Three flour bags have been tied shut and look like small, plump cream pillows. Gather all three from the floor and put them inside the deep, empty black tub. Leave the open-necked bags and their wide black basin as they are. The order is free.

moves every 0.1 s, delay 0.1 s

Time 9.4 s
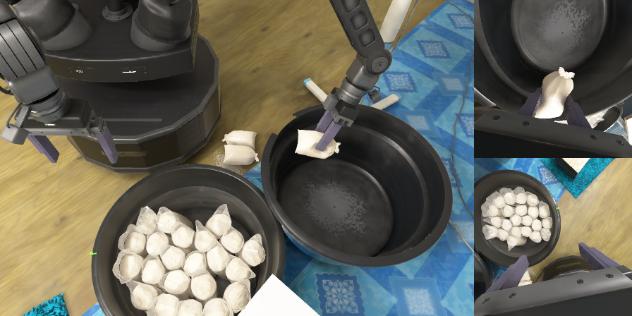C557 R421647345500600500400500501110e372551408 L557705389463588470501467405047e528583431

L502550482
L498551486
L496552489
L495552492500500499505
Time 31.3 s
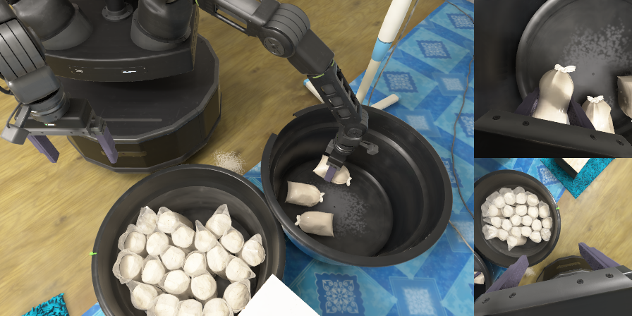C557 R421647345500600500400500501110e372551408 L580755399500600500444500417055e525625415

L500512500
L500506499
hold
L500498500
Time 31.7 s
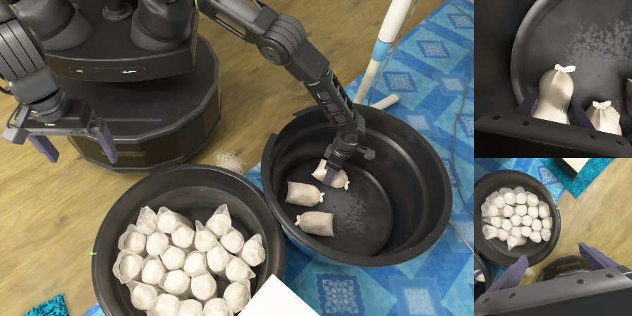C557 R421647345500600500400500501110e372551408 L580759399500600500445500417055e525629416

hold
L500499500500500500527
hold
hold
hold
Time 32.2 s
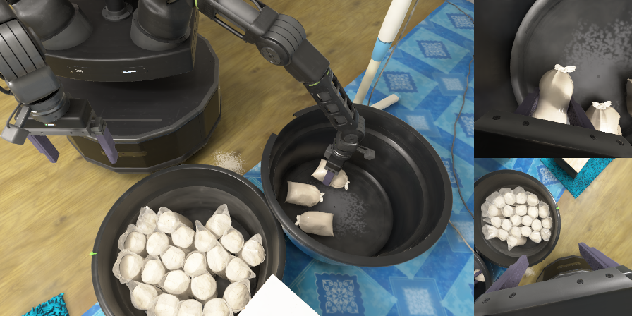C557 R421647345500600500400500501110e372551408 L580759399500600500445500417055e525630416

hold
hold
hold
hold
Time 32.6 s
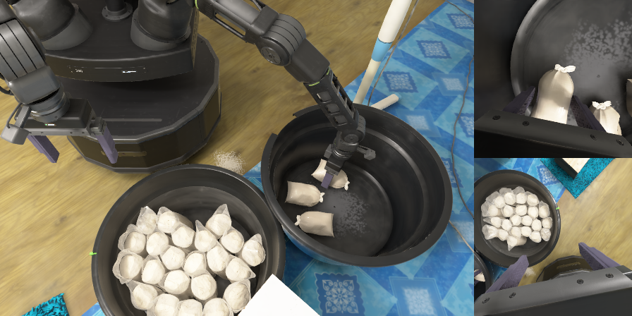C557 R421647345500600500400500501110e372551408 L580759398500600500445500417082e525630416

hold
L500487500
L500471500
L500457500e501456490
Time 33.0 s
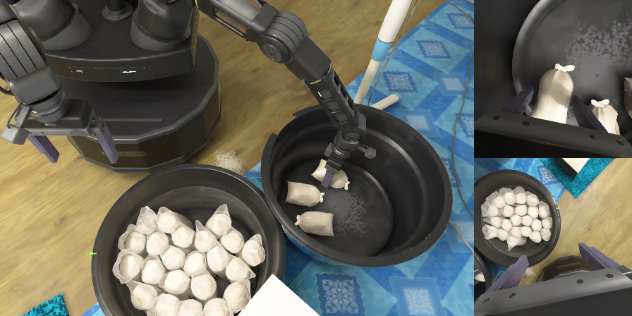C557 R421647345500600500400500501110e372551408 L581753399500600500445500417082e526623415

L499449500
L500445501
L500445501
L500445501
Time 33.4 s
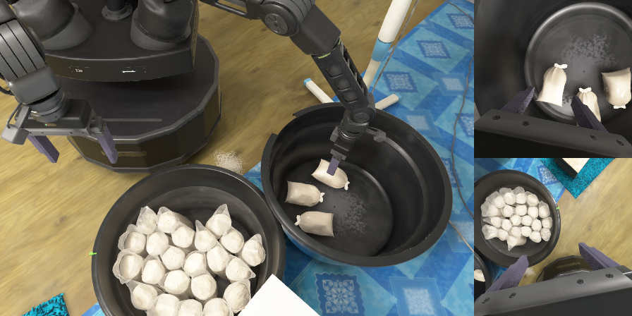C557 R421647345500600500400500501110e372551408 L580731399500600500445500417082e524600413

L500445500
L499446500
L500446501
L500446500
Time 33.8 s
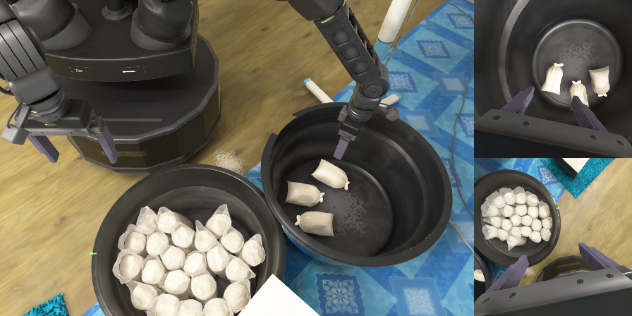C557 R421647345500600500400500501110e372551408 L580707399500600500445500417082e519582415

L500446501
L499452500
L499461500
L500476501
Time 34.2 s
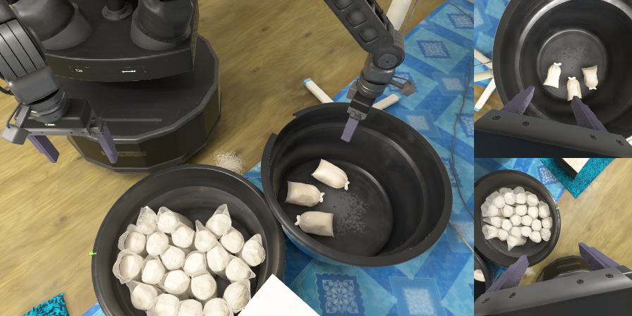C557 R421647345500600500400500501110e372551408 L580687399500600500445500417082e514569418

L500490501
hold
hold
hold
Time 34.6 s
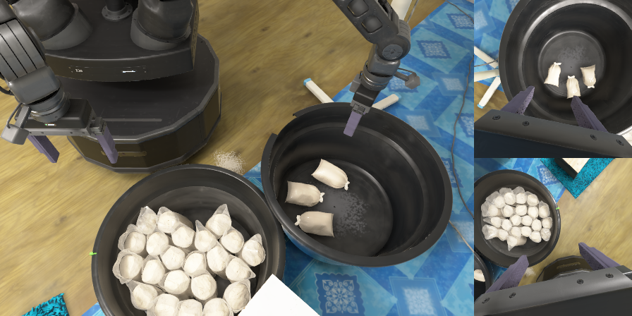C557 R421647345500600500400500501110e372551408 L580684399500600500445500417082e514568419

hold
hold
hold
hold
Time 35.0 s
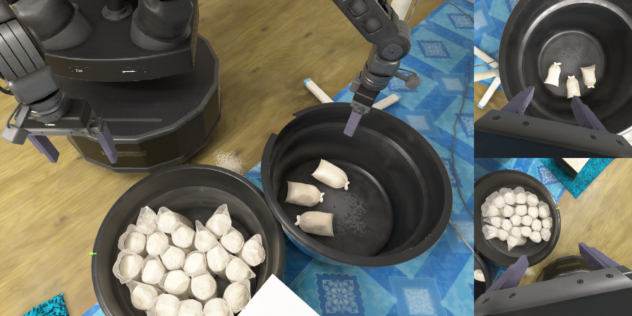C557 R421647345500600500400500501110e372551408 L580684399500600500445500417082e514568419

hold
hold
hold
hold
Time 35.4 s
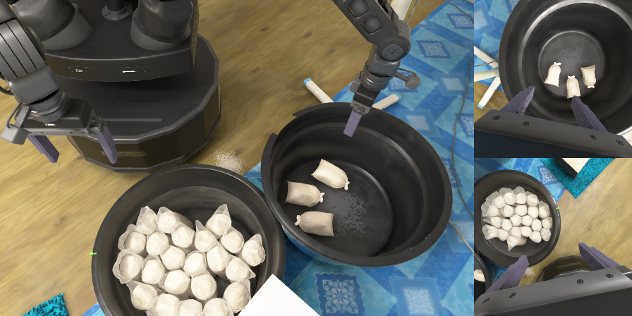C557 R421647345500600500400500501110e372551408 L580684399500600500445500417082e514568419

done
